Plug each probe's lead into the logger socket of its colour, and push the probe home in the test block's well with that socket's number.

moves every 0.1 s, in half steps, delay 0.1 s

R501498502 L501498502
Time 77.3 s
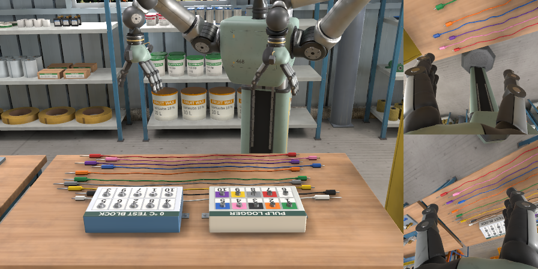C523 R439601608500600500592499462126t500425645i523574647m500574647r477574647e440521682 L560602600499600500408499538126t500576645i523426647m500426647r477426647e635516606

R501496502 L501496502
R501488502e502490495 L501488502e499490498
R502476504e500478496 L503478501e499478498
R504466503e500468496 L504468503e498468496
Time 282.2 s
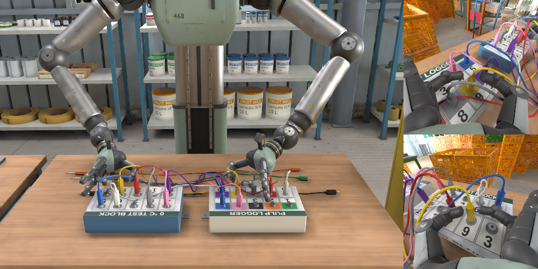C523 R435646512539524411409498459024t500478629i523603629m500520630r477603629e367575608 L520645507429531436433501574028t500525629i523399631m500480631r477398630e613566580

R487462528500500502500 L525460521500500498500t500498500r500495494e532462511
R479446541504496506500 L541440531504502492500t500498500r500498497
R478438549510492512500 L557428536505504484500t500498500r500494492
R475442547515488520500 L567428538507508476500r500493491
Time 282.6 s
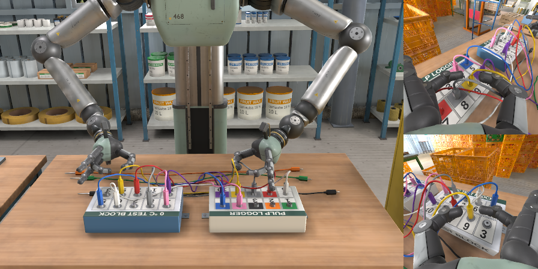C523 R431638518540527412409497458027t500477629i523603629m500522630r477603629e361568611 L526636511429534438434501575025t500523629i523398630m500480631r477401632e619558582

R477454543519484523500 L569440538511510470500r500494492
R475466533521484525500 L567452530513512468500r500498498
R475474527521484525500 L567462524513512466500r500499499
R477484525521484525500 L569470522513512466500r500499499
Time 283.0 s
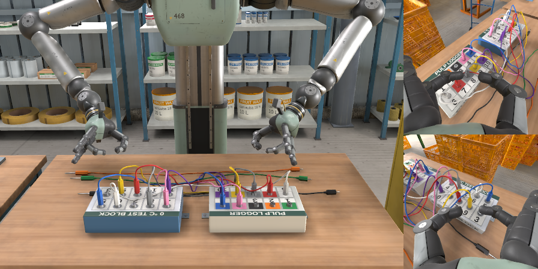C523 R427629527542546422416488448027t500476629i523603629m500522630r477603629e351549616 L541625519435553446441509580025t500522629i523398630m500480631r477398630e632539594

R477490523521484525500 L571478522513512466500
R479496523519484523500 L573488522513514468500r500497497
R479502519519484523500 L573494518513514468500
R480508515521484525500 L571504516513512468500
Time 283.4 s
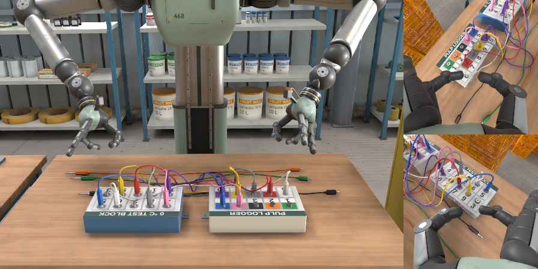C523 R422628532540564435425482436027t500476629i523603629m500522630r477603629e348537619 L557622523446573457452515586025t500522629i523398630m500480631r477399631e636530604

R480514513521484525500 L568512512513510468500
R482520511521484525500 L566520510513512466500
R482524509521486525500 L564526510513512466500
R484528507521486525500 L560530510513512468500e493494464
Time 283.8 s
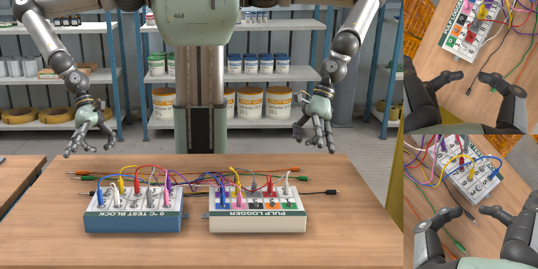C523 R418632534533580450437479425027t500476629i523603629m500522630r477603629e348535618 L572625526463587468463517591025t500522629i523398630m500480631r477399631e637528605

R486530506521484525500 L558536508513512466500e489498456
R488532504523486525500 L552544506513512466500
R488536502523486525500e522532437 L548552508513512466500
R490538500521484525500 L544556505513512468500
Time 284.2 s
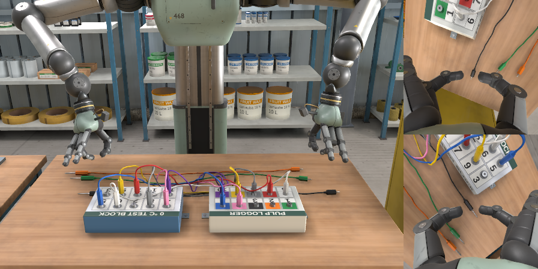C523 R415639535522592466449481416027t500476629i523603629m500522630r477603629e350540609 L584634528483596480476516596025t500522629i523398630m500480631r477399631e634528597

R492538500521484527500 L538560505513512468500
R494538502521486525500 L530564505511510466500
R496538502519486525500 L524568503511510468500
R496536502517488519500 L516566501507508480500
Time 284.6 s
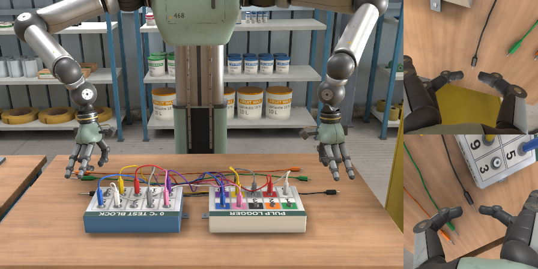C523 R412648535507598483462487408027t500476629i523603629m500522630r477603629e356547596 L592648528506599489487512598025t500522629i523398630m500480631r477399631e629532584

R498532500512492514500 L510560504
R498528502506496508500 L506544506500500496500
R500524504 L502528504e488512484
R498514504 L500514502e492504488
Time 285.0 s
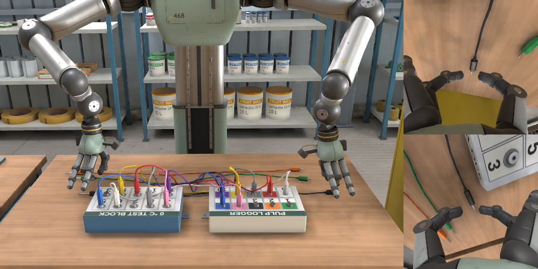C523 R412655535499600490468491406027t500476629i523603629m500522630r477603629e363553587 L595660529513599492490509599025t500522629i523398630m500480631r477399631e623538576

hold
hold
hold
R500510500 L500510502500504502500
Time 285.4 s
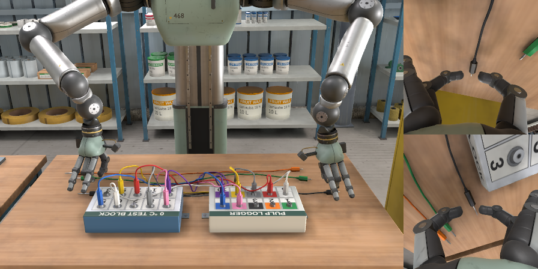C523 R412656535499600490468491406027t500476629i523603629m500522630r477603629e363554587 L595661529513599492490510599025t500522629i523398630m500480631r477399631e622539575

R498524498498498502500 L500522502500508502500
R498538498 L500530502500506500500
R498546498500498500500 L502534502498504500500
R498544500 L500528502
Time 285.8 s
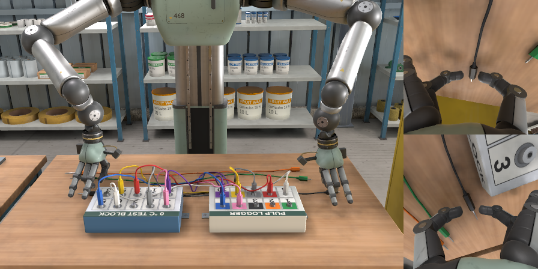C523 R411662534498599490469490405027t500476629i523603629m500522630r477603629e364556587 L595667528512599491494510599025t500522629i523398630m500480631r477399631e621541575

R500538502 L500518502
R500526504e508508494 L500506502
R500516502 L500502502
R500508500
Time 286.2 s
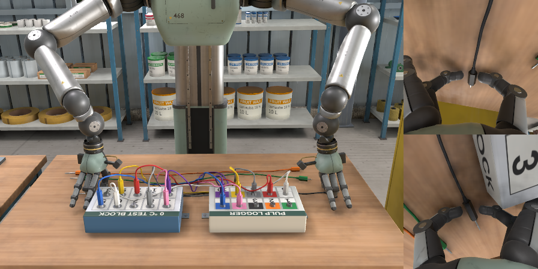C523 R411670534498600490470490405027t500476629i523603629m500522630r477603629e367559586 L595670528512599491495510599024t500522628i523398630m500480631r477399631e620543574

hold
hold
Rt500502501m500499501 Lt500499501m500502500r500498498
R502502500t500505501m500496501 L500500500t500496501m500505500
Rm500495500 Lm500505500
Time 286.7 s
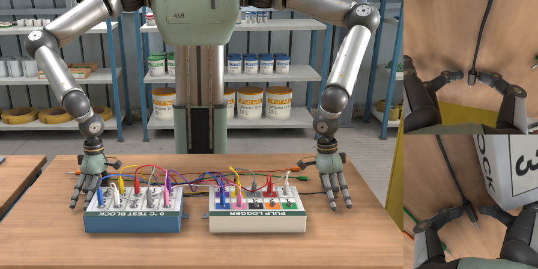C523 R411671534498600490470490405026t500478628i523603629m500521631r477603629e367560586 L595670529512599491495510599022t500521628i523398630m500481631r477399631e620543574

Rm500495500 Lt500496501m500505500
Rt500502501m500495500 Lt500497500m500505500
Rt500502501m500495500 Lt500497500m500505500
Rt500502501m500495500 Lt500502500m500501499
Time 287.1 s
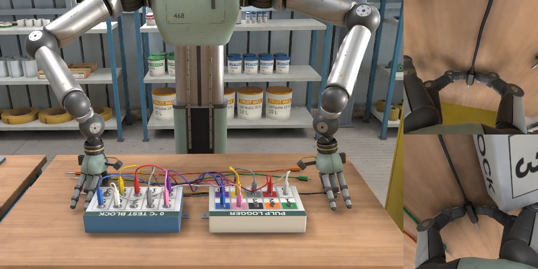C523 R411671534498600490470490405015t500482628i523603629m500515631r477603629e367560586 L595670528511599491495510599013t500517629i523398630m500486631r477400631e620543574

Rt500500501m500497500 Lt500499499i500501501m500505497r500499499
Rt500506497i500498501m500487492r500497502 Lt500497499i500503502m500506497
Rt500515491i500496504m500475481r500494505 Lt500497499i500504503r500500499
Rt500521485i500494505m500469472r500494505 Li500503503
R498498504t500519487i500494505m500473478r500494505 L500494502r500499499
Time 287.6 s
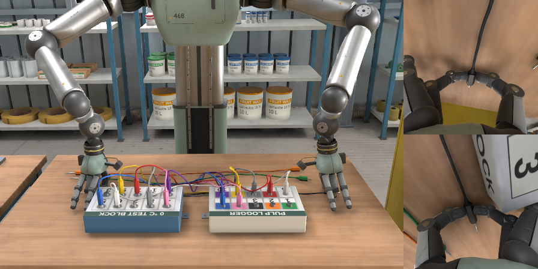C523 R411671534498599490470490405009t500484628i523600631m500511629r477600631e367560586 L595670528512599490495510599011t500517628i523401632m500488630r477401633e620543574

R498480502498500494500t500520487i500494505m500471477r500494505 L500474502500500502500i500502501
R498458502494502490500i500494505m500470477r500493505 L496450500500500506500t500497499i500500499
R498440498489506482500i500493505m500469475r500493504 L480428493501502520500t500496499i500500499e523460519
R498432498487508472500t500520486i500496503m500469473r500493504 L466416487503502532500i500501501m500505498
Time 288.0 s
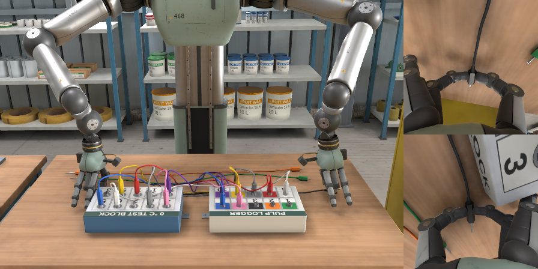C523 R411667534502599488469489406007t500486627i523594637m500511630r477592637e364557588 L595665528510599491494510599009t500516628i523403634m500489630r477404635e623541576

R500430494485508468500t500520485i500497502m500469472r500493504 L451418478503502536500t500495498m500506497r500498498
R506434488483506469500r500493504 L441430472503502536500m500508497
R509440482483506469500r500493504 L437436466501504538500t500494497i500502502m500509496r500498498
R513444478485508468500 L437442466501504538500i500502502m500510495r500497498
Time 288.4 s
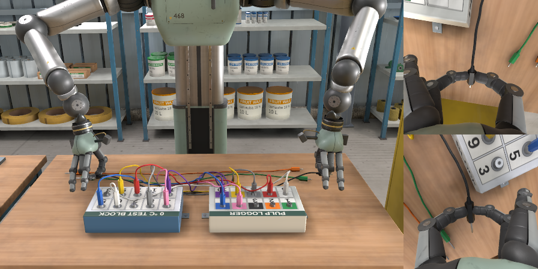C523 R412652532521595477461486409007t500486628i523589640m500510630r477584642e355548600 L584648524485599492494507600008t500515629i523404634m500489630r477405636e627533581

R515448476485508468500i500499501r500496502 L435444464503502538500t500493496m500511494
R517452475485508468500 L433448464503502538500
R517454475483508469500 L433452464501502538500t500492496i500499499m500512493r500498498
R517454475483508469500i500500499 L431456464501502538500e485506476
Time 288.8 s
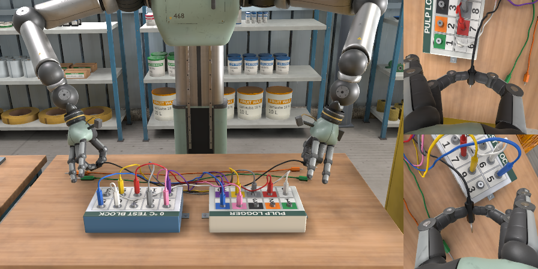C523 R416641526540585465453486413007t500486628i523588641m500510630r477579645e352543607 L570636516458591494495504600008t500515629i523405636m500490631r477404635e626532580

R515456476483508471500 L431462464501504538500t500491495i500499499m500514492r500499499e479506469
R515460476485508470500 L431468462501504538500i500501501m500515491
R517464475485508468500 L431472462503502538500t500490494i500503502r500498498
R519470473483508469500 L431478462503502538500i500502501m500516490
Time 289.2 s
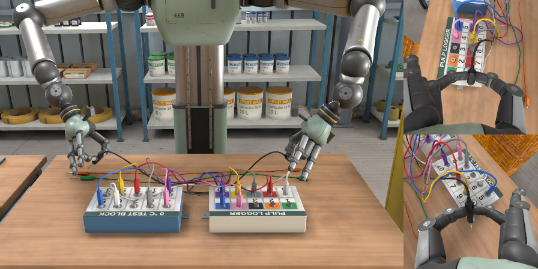C523 R420631520555569453445488417007t500486628i523584643m500510630r477578645e350541611 L554627507434575497497502600008t500515629i523404635m500490631r477406637e622534574

R519476473483508469500 L431478460501502538500
R519482473485508468500 L431484462501502538500t500489493i500502501m500517489
R517490473485508468500e512532486 L433494462501502538500t500488493i500503502m500518488r500496497
R517498475483508471500 L439512464501502538500
